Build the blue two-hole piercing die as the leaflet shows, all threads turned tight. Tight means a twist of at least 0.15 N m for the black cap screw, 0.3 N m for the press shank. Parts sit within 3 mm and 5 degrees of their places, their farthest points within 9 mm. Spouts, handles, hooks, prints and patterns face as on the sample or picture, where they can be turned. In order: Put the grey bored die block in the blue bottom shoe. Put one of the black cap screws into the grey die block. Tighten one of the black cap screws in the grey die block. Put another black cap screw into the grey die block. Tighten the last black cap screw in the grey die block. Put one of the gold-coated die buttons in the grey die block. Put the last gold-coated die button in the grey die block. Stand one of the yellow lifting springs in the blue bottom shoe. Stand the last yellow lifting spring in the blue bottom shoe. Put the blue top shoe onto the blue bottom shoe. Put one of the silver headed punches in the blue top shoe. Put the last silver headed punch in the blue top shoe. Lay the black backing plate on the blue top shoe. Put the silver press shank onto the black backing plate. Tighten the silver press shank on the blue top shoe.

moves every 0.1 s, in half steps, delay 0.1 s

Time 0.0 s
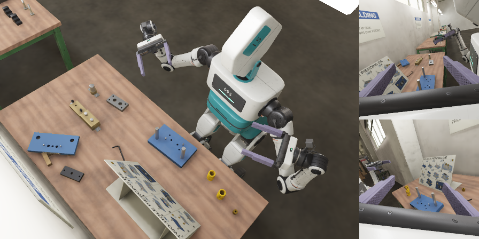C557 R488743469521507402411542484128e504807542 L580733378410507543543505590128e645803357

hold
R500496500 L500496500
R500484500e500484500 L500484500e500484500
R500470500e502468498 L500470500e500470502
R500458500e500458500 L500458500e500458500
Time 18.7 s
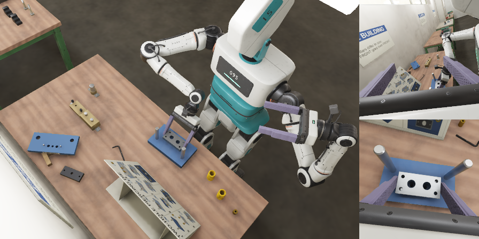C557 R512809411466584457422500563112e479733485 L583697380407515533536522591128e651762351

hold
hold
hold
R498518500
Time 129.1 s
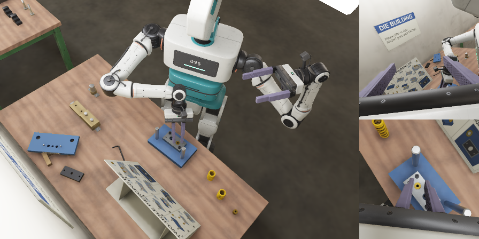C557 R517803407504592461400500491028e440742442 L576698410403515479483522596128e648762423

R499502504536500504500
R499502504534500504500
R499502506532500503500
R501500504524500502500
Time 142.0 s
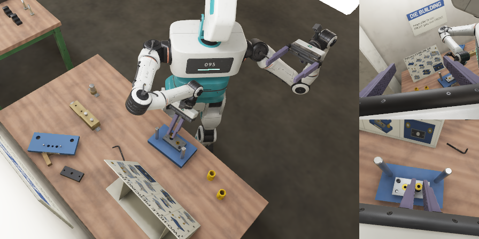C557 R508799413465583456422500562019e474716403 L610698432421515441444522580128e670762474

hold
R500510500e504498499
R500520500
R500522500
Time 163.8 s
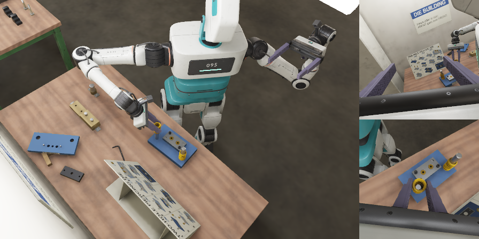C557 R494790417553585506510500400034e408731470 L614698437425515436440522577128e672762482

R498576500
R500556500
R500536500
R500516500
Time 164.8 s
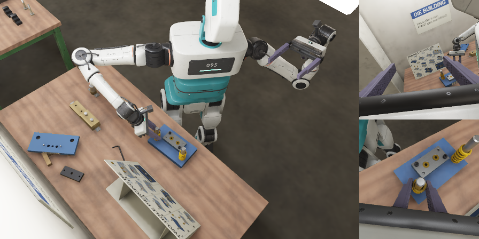C557 R493805417553585505510500400034e408730467 L614698437425515436440522577128e672762482

R500500500500500500509
hold
hold
R500498500
R500484500
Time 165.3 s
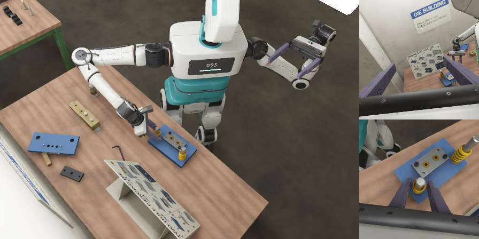C557 R493805417553585505510500400044e408730467 L614698437425515436440522577128e672762482

R498464500
R490440498500500502500e501510516
R476430498501500504500e498514522
R442456494501500508500
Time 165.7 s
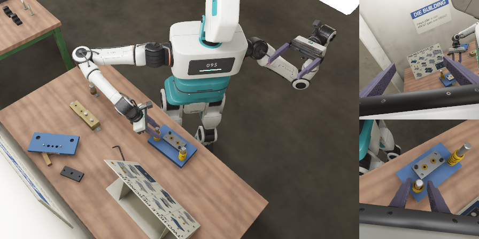C557 R492796417552585505509500400043e408731470 L614698437425515436440522577128e672762482

R408490492502502511540
R392506490502504513540
R388510489500504514540e504516535
R389512487499502516540
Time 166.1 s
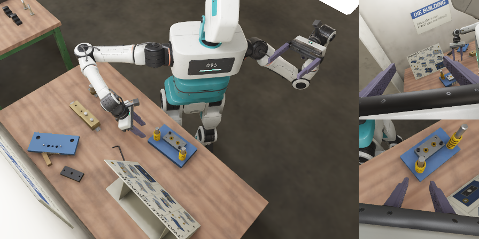C557 R472793415545589504507501400067e408734478 L614697437425515436440522577128e672762482

R389512487501502516540
R388510489501504516539
R388510489499504516500e502506513
R388510489499504516500e501504504
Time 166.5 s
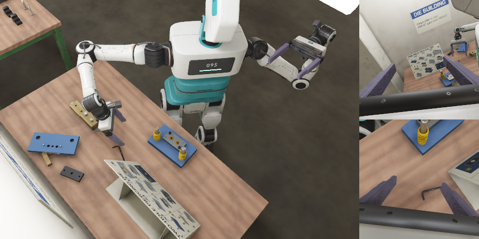C557 R448795413535593503505502400122e408735483 L614698437425515436440522577128e672762482

R389510487500504514500e500500500
R389512487499504516500e499496494
R389510487499504516500e498494487
R389508487499504516500e498492487
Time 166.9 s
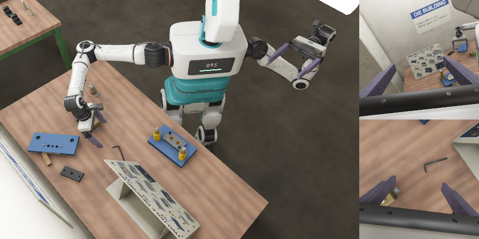C557 R424797410526597502501502400122e409736484 L614698437425515436440522577128e672762482

R389510487499504516500e497492479
R389510487499504516500e497488479
R389510487499504516500e498490475
R389508487499504518500e499494471
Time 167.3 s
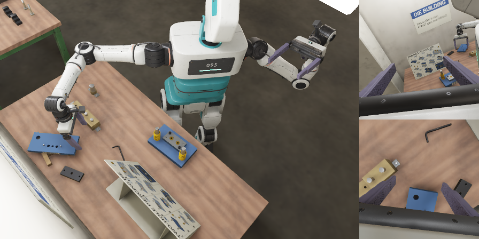C557 R399799408516599501498502400122e408734480 L614698437425515436440522577128e672762482

R389508487499504518500
R391508487499504516500
R397508486499502516500
R423506489498502512500
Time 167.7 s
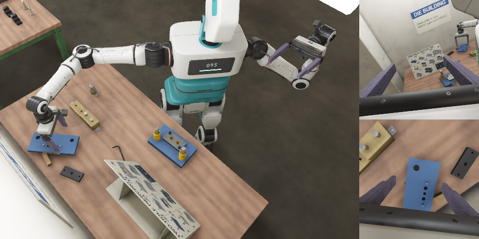C557 R376800405506600501495501400122e408731472 L614697437425515436440522577128e672762482

R448504493498502510500
R474502498
R492500499
R498500498
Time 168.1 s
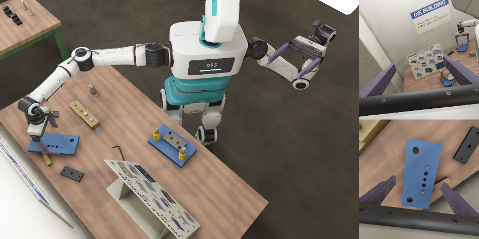C557 R366801404500600500494500400122e408729466 L614698437425515436440522577128e672762482

hold
R500504500
R500516500
R500532500
R500546500
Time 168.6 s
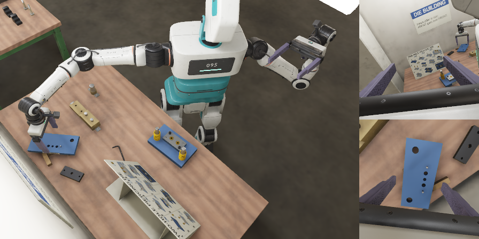C557 R366802404500600500494500400122e408729466 L614698437425515436440522577128e672762482

R500554500
R500546498
R500532498
R500516500
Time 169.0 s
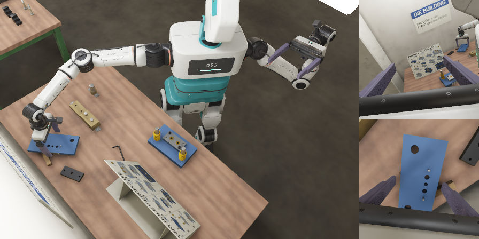C557 R366813404500600500494500400122e408729464 L614698437425515436440522577128e672762482

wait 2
R500500500500500500460
R500500500500500500460
R500500500500500500460
hold
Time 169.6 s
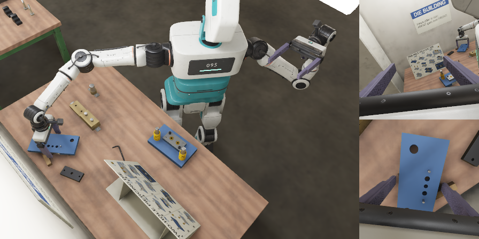C557 R366815404500600500494500400122e409729463 L614698437425515436440522577128e672762482

R500498500500500500460
R500498498500500500460
R500498498500500500490
R500494498500500500490
R500490498500500500490
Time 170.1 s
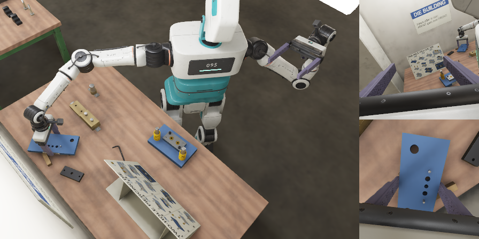C557 R366815404500600500494500400100e409729464 L614697437425515436440522577128e672762482

R500482498
R500472498
R502452498500498500500
R511432498498496500500
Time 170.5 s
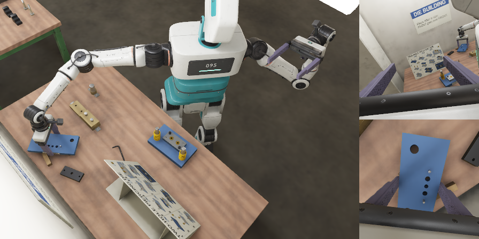C557 R366815404500600501494501400100e408729465 L613697436425515436440522577128e672762482

R533422496496486499500
R556406495496476499500e498512538
R569412498498468500500e498516538
R573424498498464500500
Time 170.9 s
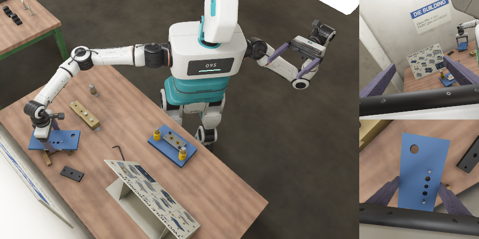C557 R370806405500600501502501400100e408731470 L613697436425515436440522577128e672762482

R577436503498462498500
R575434499498462498500
R579432499498462500500
R579432499498462500500
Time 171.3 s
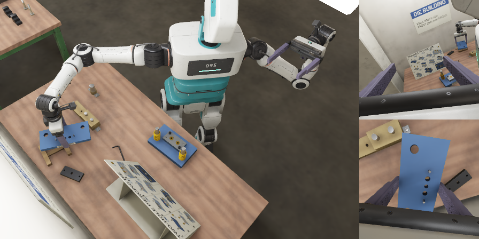C557 R385795405500600501529501404100e408732477 L613697436425515436440522577128e672762482

R579434501498462498500e501506504
R579438501498464498500e500504498
R581440500498464500500e500504498
R581442500498462500500
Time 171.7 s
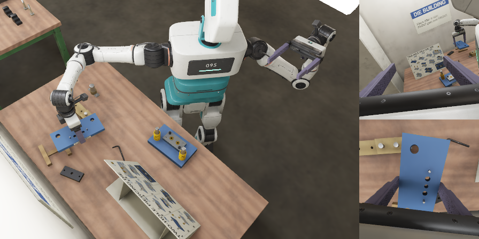C557 R403785406500600501558501419100e408733479 L613697436425515436440522577128e672762482

R583444500498460500500
R583448502500462500500
R585452502500464498500
R583454502498464498500
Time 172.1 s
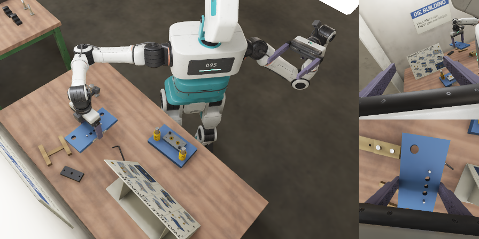C557 R420778406499600501579501439100e408732476 L613697436425515436440522577128e672762482

R585458502498462500500
R585460502498462500500
R585464502498462498500
R585466502498464500500
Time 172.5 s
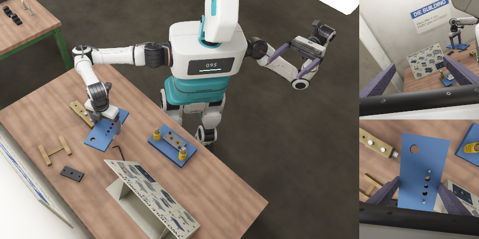C557 R438774406500600501594501465100e408730470 L613697436425515436440522577128e672762482

R584470504500464500500
R584472504500464500500
R585474502498464498500
R587474503498462498500
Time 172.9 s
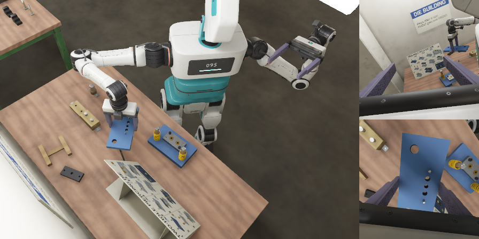C557 R456772407499600501600501493100e409725460 L613697436425515436440522577128e672762482

R585476502500462500500
R585478502500464500500
R585480502498464498500e531464436
R584480504498462498500
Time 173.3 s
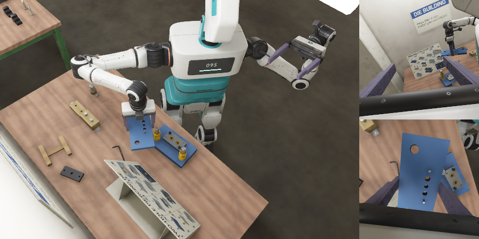C557 R472772407499600501598501518100e414721446 L613697436425515436440522577128e672762482

R583480502498464500500
R585484502498464500500
R579490501498464498500
R571498502500464498500
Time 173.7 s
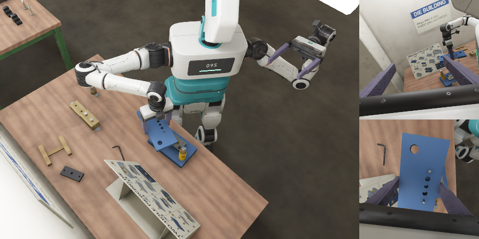C557 R493773408500600500587500549100e423714431 L614698436425515436440522577128e672762482

R559508502500466500500e545494451
R550516503498468500500e537498462
R536516500498474500500e527504472
R526514500500480500500e522502479
